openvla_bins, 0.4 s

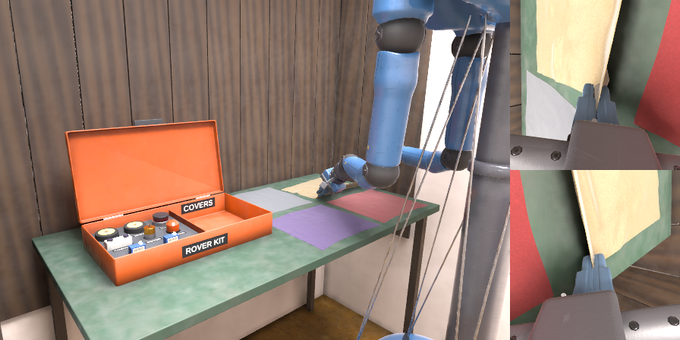R 492 57 1721, -56 57 60, -45 -82 36, 2. L 277 95 1552, -34 52 78, 44 82 -36, 6. Base. Camera 492, 1 -97 -24

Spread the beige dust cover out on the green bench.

136 130 120 129 130 127 1 136 132 117 128 128 128 0 128 128 128
